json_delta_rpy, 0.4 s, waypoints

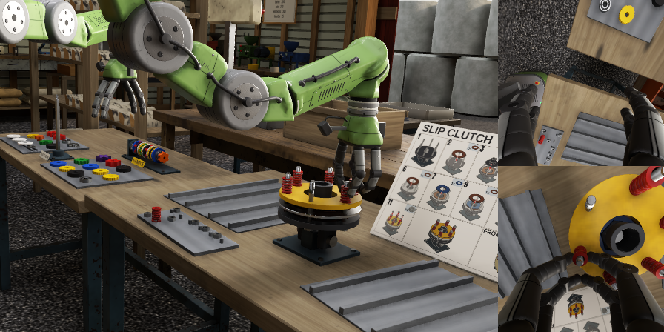R 548 -412 974, 0 0 -100, 62 79 0, 16, tips 18 -16 146, 18 16 146, -18 7 143, -18 -7 143. L 645 348 1035, 0 0 -100, 100 -3 0, 126, tips 19 74 147, 18 -74 147, -18 -74 146, -18 74 147. Base. Camera -482 -799 1250, 83 52 -22, 54 -84 6

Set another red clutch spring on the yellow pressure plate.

{"right": {"position": {"x": 0.0, "y": 0.0, "z": 10.0}, "rotation": {"roll": 0.3, "pitch": 0.4, "yaw": 0.1}, "grip": 0.15, "thumb": {"thumb_x": 0.0, "thumb_y": -2.2, "thumb_z": 0.0}, "index": {"index_x": 0.0, "index_y": 1.3, "index_z": 0.1}, "middle": {"middle_x": 0.0, "middle_y": 1.0, "middle_z": 0.0}, "ring": {"ring_x": 0.0, "ring_y": -1.0, "ring_z": 0.0}}, "left": {"position": {"x": 0.2, "y": 0.1, "z": -0.2}, "thumb": {"thumb_x": -0.2, "thumb_y": -0.7, "thumb_z": 0.8}, "index": {"index_x": 0.0, "index_y": 0.7, "index_z": 0.1}, "middle": {"middle_x": 0.0, "middle_y": -1.0, "middle_z": 0.0}, "ring": {"ring_x": 0.0, "ring_y": 1.5, "ring_z": -0.7}}, "base": {"forward": 0.6, "left": 0.3, "turn_left": 0.0}}
